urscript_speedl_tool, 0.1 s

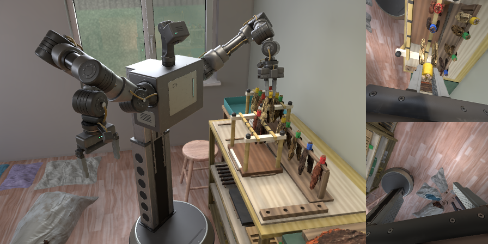R -269 527 752, 0 100 0, -61 0 -79, 110. L 400 528 1296, 2 97 -26, 99 1 12, 21. Camera 931, -1 46 89, 100 3 0

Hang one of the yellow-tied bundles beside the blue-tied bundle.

speedl(in_tool([0.000, 0.000, 0.000, 0.00, 0.00, 0.00]), a=5) # right
rq_move(0) # right
speedl(in_tool([0.044, -0.009, 0.131, 0.00, 0.00, 0.00]), a=5) # left
rq_move(212) # left
